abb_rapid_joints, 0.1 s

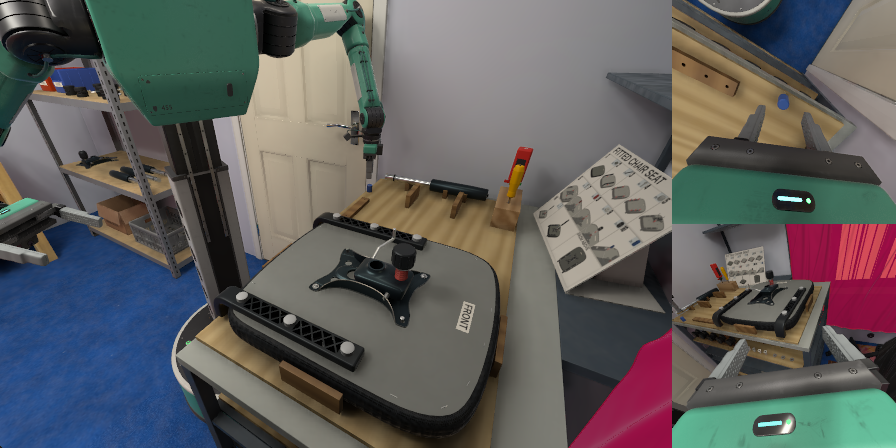R joints -56 30 27 129 -62 48 -89, 290 -316 229, 63 73 -26, 76 -65 -1, 110. L joints 69 115 -131 120 59 -35 -120, 117 576 93, 0 0 -100, -69 73 0, 54. Torso joints 806. Base. Camera 947 -195 523, -70 51 -51, 59 80 -1
T_ROB_R: MoveAbsJ [-56.1,30.5,27.3,129.1,-62.0,47.7,-88.8], vmax, fine, tool0;
T_ROB_R: g_MoveTo 110.0;
T_ROB_L: MoveAbsJ [69.0,115.4,-131.0,119.7,59.3,-35.0,-119.7], vmax, fine, tool0;
T_ROB_L: g_MoveTo 54.2;
Set_torso [806.1];
Set_base [0.0,0.0,0.0];

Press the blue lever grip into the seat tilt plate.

T_ROB_R: MoveAbsJ [-56.1,30.4,27.3,129.0,-61.9,47.7,-88.8], vmax, fine, tool0;
T_ROB_L: MoveAbsJ [69.4,114.4,-132.4,118.7,58.8,-33.7,-118.7], vmax, fine, tool0;
Set_base [0.0,0.1,0.0];
